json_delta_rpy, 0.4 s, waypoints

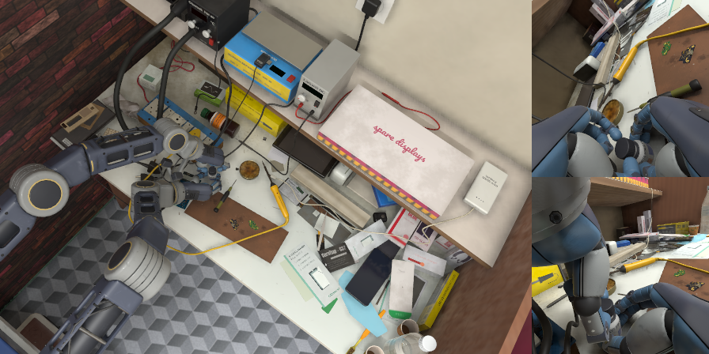R 913 -36 16, 83 18 -53, 21 -98 1, 19, tips 13 25 104, 21 57 106, 6 56 105, -8 36 47. L 923 -34 37, 0 1 -100, -67 75 0, 15, tips 14 -20 91, 14 -59 92, 6 -37 62, -9 -33 55. Camera 467 -397 1248, 40 17 -90, 59 -80 11

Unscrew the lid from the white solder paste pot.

{"right": {"position": {"x": -1.2, "y": 0.8, "z": -3.3}, "rotation": {"roll": 0.0, "pitch": 0.2, "yaw": 0.0}, "grip": 0.06, "thumb": {"thumb_x": 2.0, "thumb_y": 22.0, "thumb_z": -8.0}, "index": {"index_x": -2.2, "index_y": -12.8, "index_z": -3.9}, "middle": {"middle_x": -0.7, "middle_y": -9.0, "middle_z": -3.2}, "ring": {"ring_x": 0.0, "ring_y": -0.1, "ring_z": 0.5}}, "left": {"position": {"x": 0.3, "y": 0.8, "z": -0.3}, "rotation": {"roll": -0.1, "pitch": 0.1, "yaw": 0.0}, "grip": 0.10, "thumb": {"thumb_x": 1.0, "thumb_y": -5.0, "thumb_z": 0.0}, "index": {"index_x": 1.0, "index_y": 5.0, "index_z": 0.0}, "middle": {"middle_x": 0.0, "middle_y": -0.1, "middle_z": -0.3}, "ring": {"ring_x": 0.0, "ring_y": 0.0, "ring_z": 0.1}}}
